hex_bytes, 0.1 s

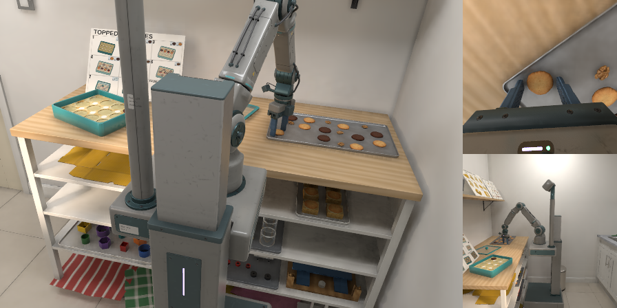R 220 613 1257, 0 100 0, 66 0 75, 59. Base. Camera 630, 3 50 86, 100 -6 0

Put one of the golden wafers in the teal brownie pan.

8008008008008008009D4800800800
